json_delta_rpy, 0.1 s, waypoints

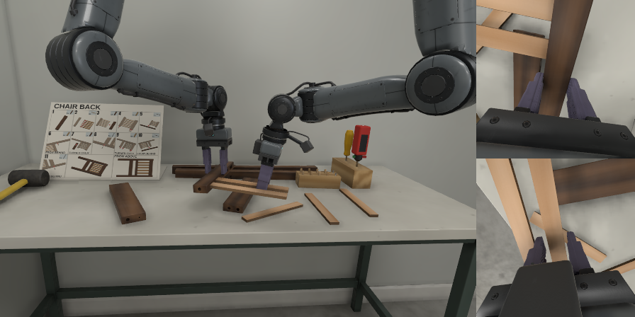R 203 -15 94, 0 17 -99, 100 1 0, 37. L 250 137 106, 0 -7 -100, 0 100 -7, 39. Base. Camera -519 -120 349, 94 23 -25, 25 -97 4

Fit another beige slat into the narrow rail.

{"right": {"position": {"x": 0.9, "y": -1.5, "z": 19.8}, "rotation": {"roll": -0.3, "pitch": -0.1, "yaw": -0.1}}, "left": {"position": {"x": 0.4, "y": 0.2, "z": 0.6}, "rotation": {"roll": 0.3, "pitch": 0.1, "yaw": 0.3}, "grip": 0.00}, "base": {"forward": -0.1, "left": 0.0, "turn_left": 0.0}}
